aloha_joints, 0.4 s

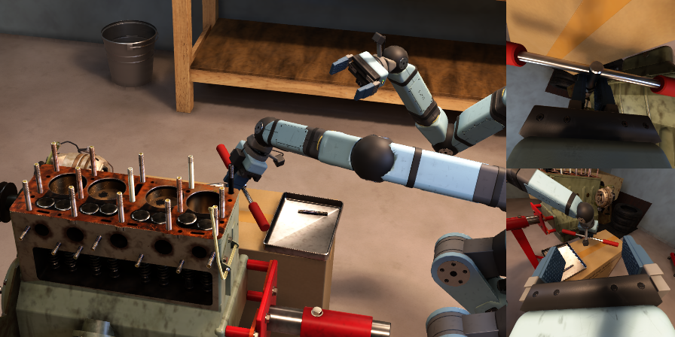R joints 31 24 -10 126 -121 60 -24, 571 -180 987, 66 75 -7, 72 -61 33, 94. L joints 100 5 -122 59 -98 61 -85, 825 68 787, 50 17 -85, -52 85 -13, 17. Torso joints 80. Camera 440 1823 2032, 16 -82 -56, -98 -20 2
[1.751, 0.080, -2.123, 1.028, -1.707, 1.057, -1.489, 0.18, 0.547, 0.423, -0.181, 2.204, -2.118, 1.041, -0.424, 1.00, 0.080]

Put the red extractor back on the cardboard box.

[1.591, -0.067, -2.117, 0.735, -1.674, 1.031, -1.814, 0.00, 0.546, 0.424, -0.181, 2.206, -2.117, 1.040, -0.424, 1.00, 0.080]
